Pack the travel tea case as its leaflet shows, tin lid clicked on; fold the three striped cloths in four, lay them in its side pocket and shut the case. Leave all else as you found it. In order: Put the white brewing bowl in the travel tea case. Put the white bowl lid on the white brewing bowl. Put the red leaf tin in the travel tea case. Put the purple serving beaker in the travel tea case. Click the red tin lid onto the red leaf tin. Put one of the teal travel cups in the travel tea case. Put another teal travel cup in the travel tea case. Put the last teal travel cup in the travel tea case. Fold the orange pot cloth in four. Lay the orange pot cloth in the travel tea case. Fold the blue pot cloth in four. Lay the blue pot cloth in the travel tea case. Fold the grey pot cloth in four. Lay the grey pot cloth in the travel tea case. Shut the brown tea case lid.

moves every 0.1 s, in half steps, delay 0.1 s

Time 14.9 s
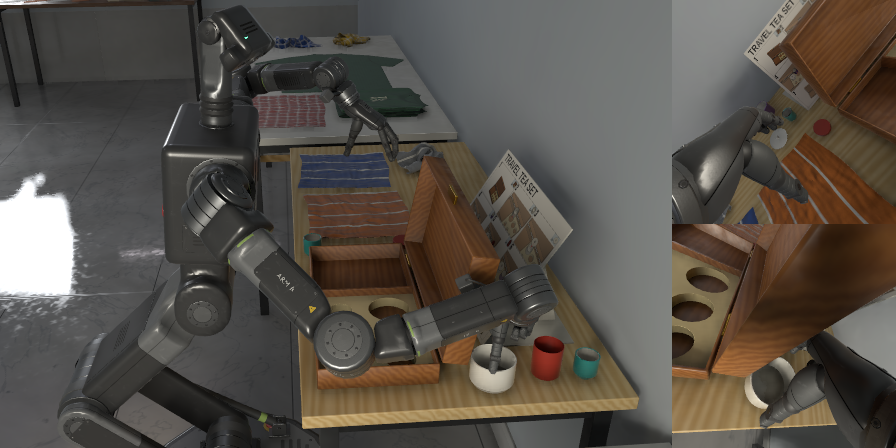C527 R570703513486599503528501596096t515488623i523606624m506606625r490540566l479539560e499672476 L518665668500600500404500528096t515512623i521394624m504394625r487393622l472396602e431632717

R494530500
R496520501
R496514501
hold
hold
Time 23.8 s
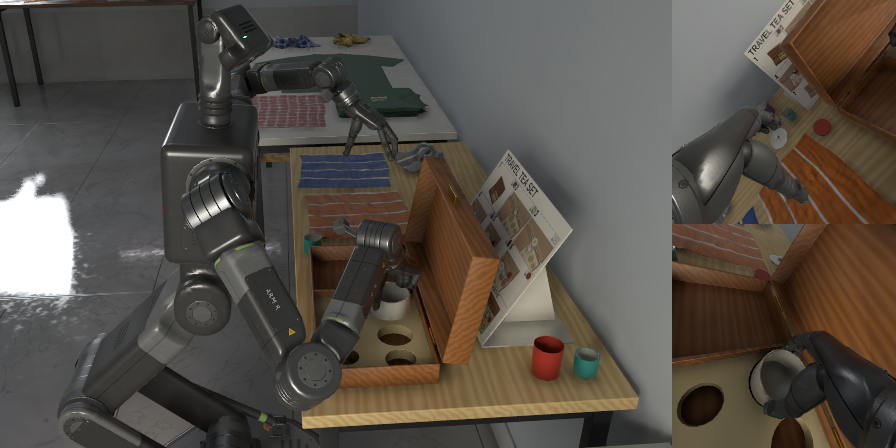C527 R524705565489599509562500578076t515501624i524591625m506592625r490543556l478542551e484687476 L518665668500600500404500528096t515512623i521394624m504394625r487393622l472396602e431631717

R501506497
R501506497
R501508497
R501508497
R501508497
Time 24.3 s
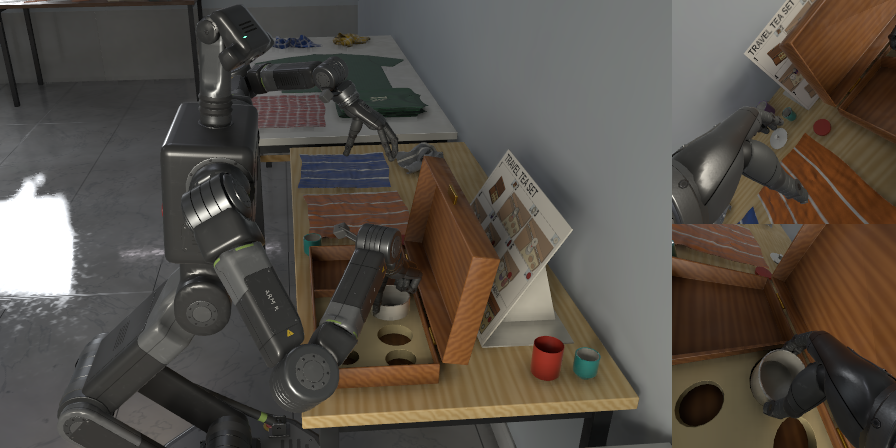C527 R525707565489599509562500578076t516501624i524591625m506592625r490543556l478542551e483688476 L518665668500600500404500528096t515512623i521394624m504394625r487393622l472396602e431631717

R501498497
hold
hold
hold
hold
hold
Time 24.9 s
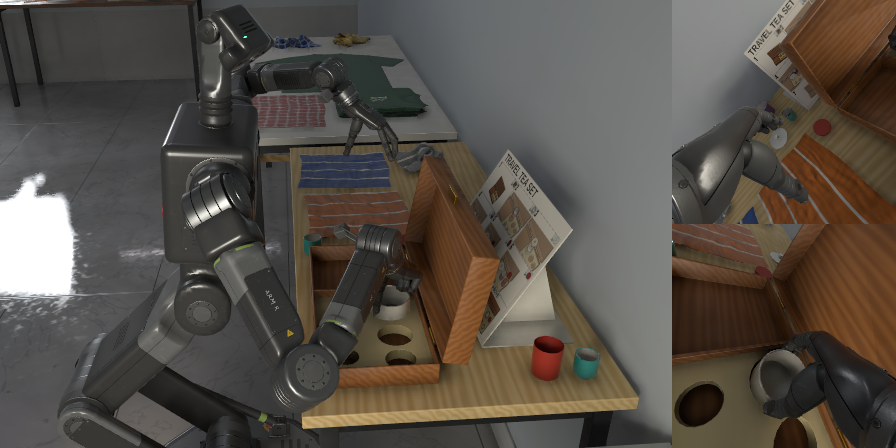C527 R525707565489599509562500578076t516501624i524591625m506593625r490543556l478542551e483688476 L518665668500600500404500528096t515512623i521394624m504394625r487393622l472396602e431631717

R499500498t500525499i499487500m500487499
Rt500510500i499495500m500495500
Rt500499500i500501500m500501500
Rt500499500i500501500m500501500
Rt500499500i500502500m500502500
Rt500498500i500502500m500502500
Rt500496500i500506500m500505500r500499501l500500501
Rt500495500r500498504l500498504
Rt500497500i499504500r500499503l500499503
Rr500498506l501498505
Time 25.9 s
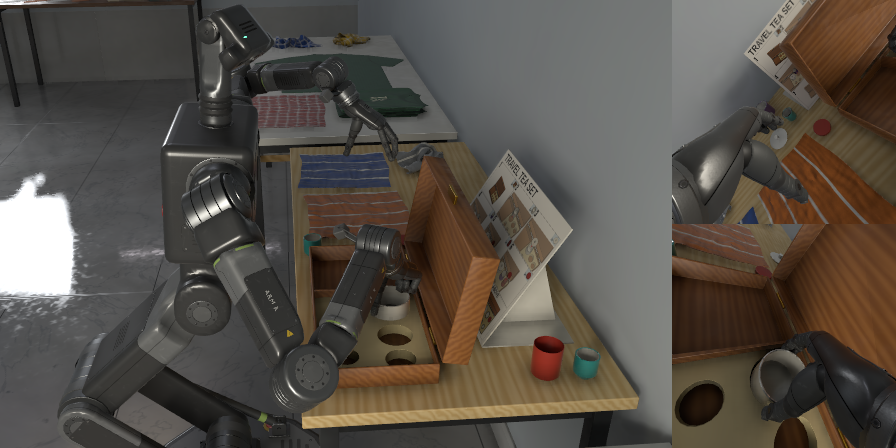C527 R524707564489599509562500578090t516494624i524599625m507599625r490542559l478540553e483688475 L518665668500600500404500528096t515512623i521394624m504394625r487393622l472396602e431631717

Rt499501500r500500504l501500503
Rr500500504l500500503
Rr500500502l500500502
Rr500500502
Rr500500502l501500501
Rr500500502l501500501
hold
Rr500499501
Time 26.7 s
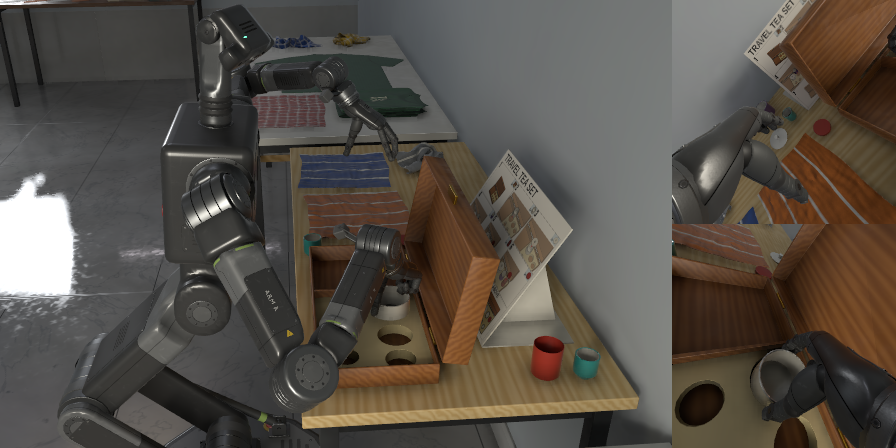C527 R524707564489599509562500578090t515495624i524599625m507599625r490541566l479540559e483688475 L518665668500600500404500528096t515512623i521394624m504394625r487393622l472396602e431631717

Rl500499501
Li501500500r500507501l500501501
Li502500500m501500500r500533498l502518507
Li502500500m502500500r502561474l505549500
Lr502555453l507563474
Lr504531452l505544454
Lr502506471l503515461
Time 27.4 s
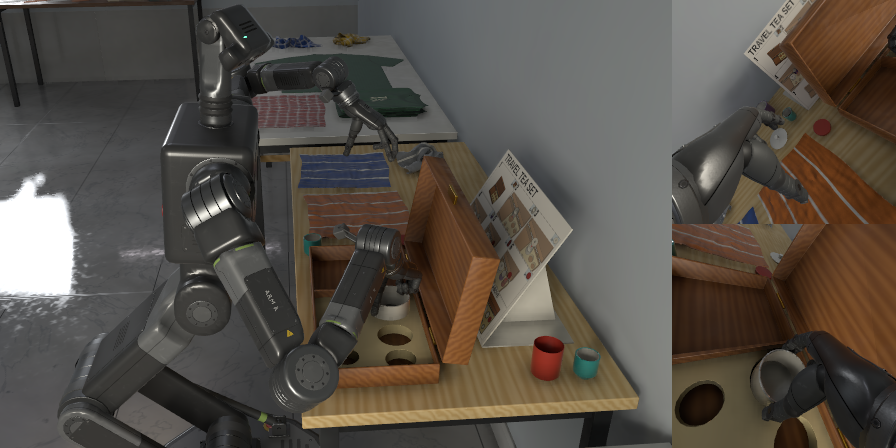C527 R524707564489599509562500578090t515495624i524599625m507599625r490540566l478539559e483688475 L518665668500600500404500528096t515512623i523394624m506394625r490457587l477456592e431631717

Lr500501488l501501482
Lr500500494l501500493
R501492497 L502500499l501500496
R499474498 L506504500
R498454494 L513508502
